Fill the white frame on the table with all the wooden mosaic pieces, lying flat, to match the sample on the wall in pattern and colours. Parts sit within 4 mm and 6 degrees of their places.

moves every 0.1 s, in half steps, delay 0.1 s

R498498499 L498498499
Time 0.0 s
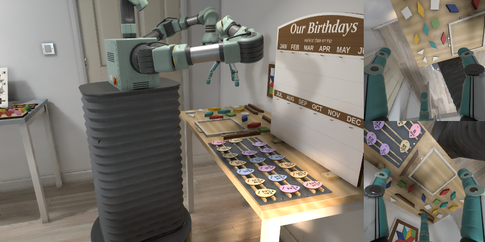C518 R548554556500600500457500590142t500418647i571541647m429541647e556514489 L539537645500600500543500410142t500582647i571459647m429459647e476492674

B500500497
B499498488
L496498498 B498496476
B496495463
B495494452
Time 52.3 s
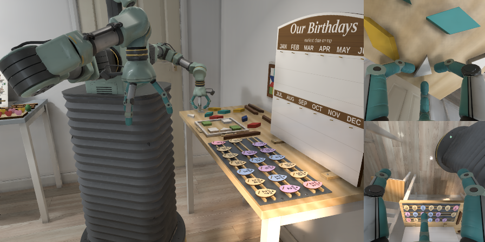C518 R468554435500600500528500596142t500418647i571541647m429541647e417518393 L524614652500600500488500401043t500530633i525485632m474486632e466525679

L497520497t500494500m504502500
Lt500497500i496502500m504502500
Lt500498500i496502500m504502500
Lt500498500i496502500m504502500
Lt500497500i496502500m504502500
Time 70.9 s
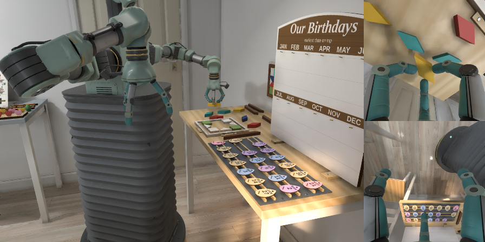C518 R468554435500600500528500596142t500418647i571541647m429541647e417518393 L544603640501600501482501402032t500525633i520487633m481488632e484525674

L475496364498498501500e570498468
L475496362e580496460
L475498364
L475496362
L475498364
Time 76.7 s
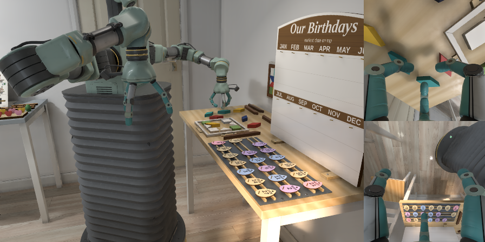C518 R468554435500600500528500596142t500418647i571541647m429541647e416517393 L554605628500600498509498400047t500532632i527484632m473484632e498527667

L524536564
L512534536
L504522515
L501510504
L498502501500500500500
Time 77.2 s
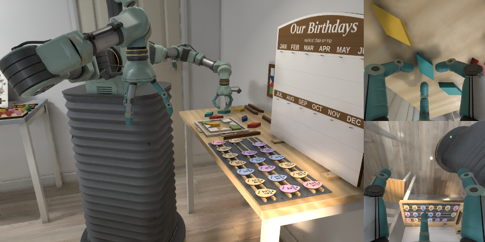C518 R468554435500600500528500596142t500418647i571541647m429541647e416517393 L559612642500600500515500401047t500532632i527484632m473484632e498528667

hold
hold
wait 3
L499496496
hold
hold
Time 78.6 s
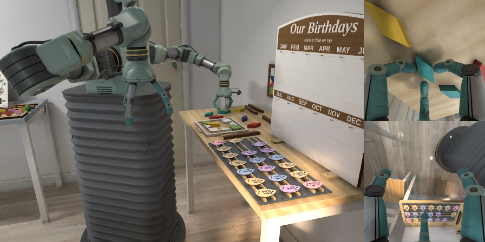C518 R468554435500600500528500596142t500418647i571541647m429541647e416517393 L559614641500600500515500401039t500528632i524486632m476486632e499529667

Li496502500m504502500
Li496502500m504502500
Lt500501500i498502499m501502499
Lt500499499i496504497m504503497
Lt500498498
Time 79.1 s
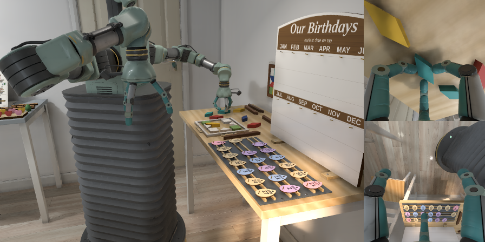C518 R468554435500600500528500596142t500418647i571541647m429541647e416517393 L559615641500600500515500401033t500525633i521487633m479487633e499529667

L498490501t500496498i496503497m504503498
L498480499i496503498
L497462490t500495498
L496450476500498500500m502503499
L492444448500492500500
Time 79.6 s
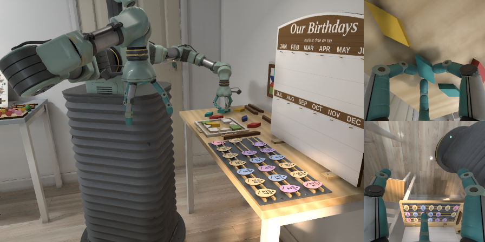C518 R468554435500600500528500596142t500418647i571541647m429541647e416517393 L559612641500600500515500401032t500526633i519488632m481488632e498528667

L489448420500484500500e522486488
L488462395500478500500i498505498m502504498e537490477
L485476384500472500500e547494468
L483488376500470500500
L482492374500468500500
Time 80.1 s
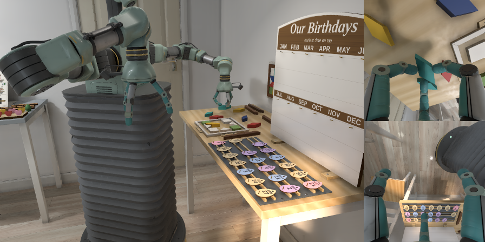C518 R468554435500600500528500596142t500418647i571541647m429541647e416518393 L557603624500600500527500404032t500526633i519488632m481488632e502526665

L484496374500468500500
L485498376498468501500
L484500380498470501500
L483500384498472501500
L486508402500478500500
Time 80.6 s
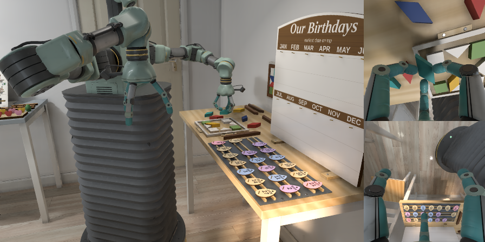C518 R468554435500600500528500596142t500418647i571541647m429541647e416517393 L555603597500600500549500413032t500526633i519488632m481488632e515528654

L487516423500484500500i499504499m501504499
L493522452
L495522474
hold
hold
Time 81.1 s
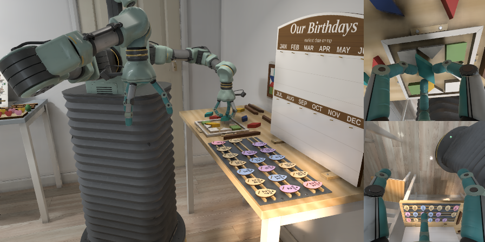C518 R468554435500600500528500596142t500418647i571541647m429541647e416517393 L553606581500600500558500419032t500526633i519488632m481488632e524532644

hold
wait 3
L499500502
hold
hold
L499498502
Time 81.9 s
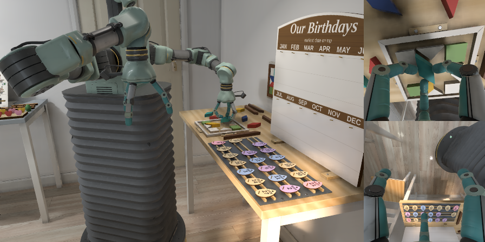C518 R468554435500600500528500596142t500418647i571541647m429541647e416517393 L553607581500600500558500418032t500526633i519488632m481488632e524532644

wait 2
L499498502498500499500
L499498502495500497500
L499502502493500496500
L499506502493500496500
L499510502493500496500
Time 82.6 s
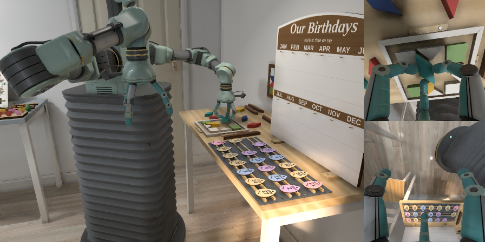C518 R468554435500600500528500596142t500418647i571541647m429541647e416517393 L553608582501600498558497418032t500526633i519488632m481488632e523533645

L499514502
L499518502
L498518501500500500500
L498516501
L496512501
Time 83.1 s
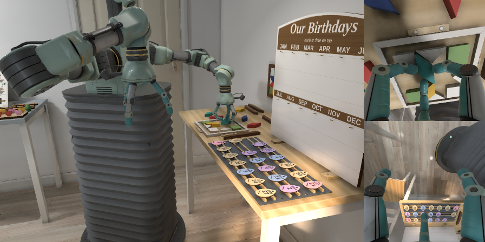C518 R468554435500600500528500596142t500418647i571541647m429541647e416517393 L553611582503600495558494419032t500526633i519488632m481488632e521535646

hold
hold
L498498501
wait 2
Lt500497499i499502500m500502500
Lt500500499i499500500m501500500
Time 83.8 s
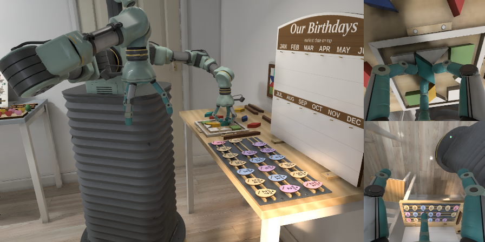C518 R468554435500600500528500596142t500418647i571541647m429541647e416517393 L553613582503600495558494419032t500526633i519488632m481488632e522536646

Lt500502500i501499500m499499500
Lt500503500i503498500m497498500
Lt500505500i505497500m495497500
Lt500505500i507497500m493497500
hold
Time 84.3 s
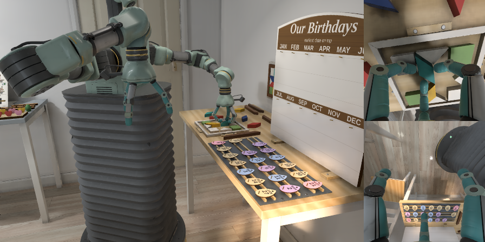C518 R468554435500600500528500596142t500418647i571541647m429541647e416517393 L553613582503600495558494419039t500530633i522486633m477486632e522536646

Lt500501500
L498492501i502499500
L498484501
L510472499500502500500
L532462495502506499500
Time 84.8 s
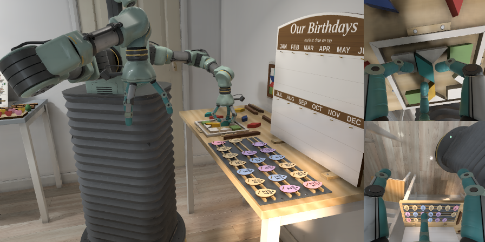C518 R468554435500600500528500596142t500418647i571541647m429541647e416517393 L553612582503600495558494419047t500532633i527484633m473485632e522535646

L563464489502514501500
L594474481504522501500e547480437
L616490477507530502500e558482416
L626498474506532500500
L618508476506530500500
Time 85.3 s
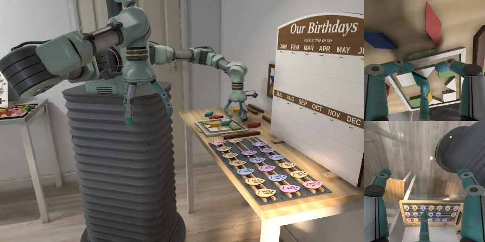C518 R468554435500600500528500596142t500418647i571541647m429541647e416518393 L570607579501600498546497411047t500532633i527484633m473485632e528531638

L600516479504524501500
L571526487502516499500
L540528493502510499500
L516522500
L504512501
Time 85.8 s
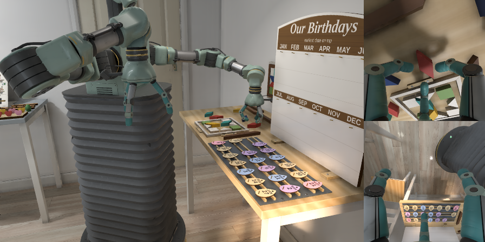C518 R468554435500600500528500596142t500418647i571541647m429541647e416518393 L587612575499600500532500405047t500532633i527484633m473485632e537533621

hold
L498500501
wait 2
L498504501498498499500t500496500i496503500m504502500
L498512499
Li496503500
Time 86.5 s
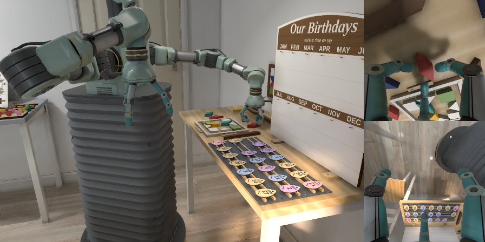C518 R468554435500600500528500596142t500418647i571541647m429541647e416518393 L588613575500600500532500405046t500531633i527484633m474485632e537534620

L498506499t500494500i496502500m504502500
Li495502500m504502500
Lt500495500i495502500m504502500
Lt500501500i499500500m500501500
Lt500499498i497503497m503503498
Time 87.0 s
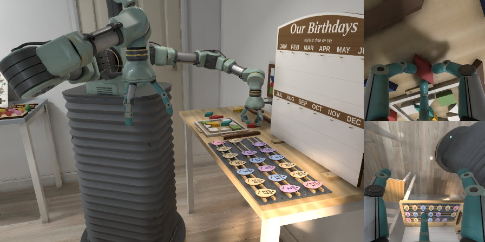C518 R468554435500600500528500596142t500418647i571541647m429541647e416518393 L588615575500600499533499406034t500524633i521487633m479487633e537535620

Lt500498497i496504496m504503497
L499496502t500497498i497503497
L499488502t500496499i497503499m504503498
L496476501500502500500
L483458498500510500500
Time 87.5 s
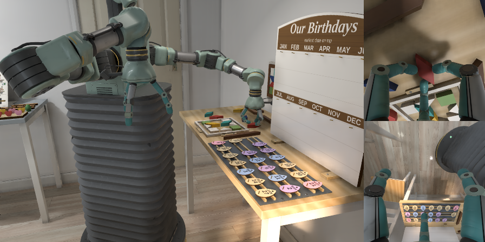C518 R468554435500600500528500596142t500418647i571541647m429541647e416518393 L588615575500600499533499406032t500526632i520488632m480488632e537535620

L467448494500522500500
L445450490500542500500
L432458487500562500500
L424472486500578500500i498504498m502504499
L424484486500584500500
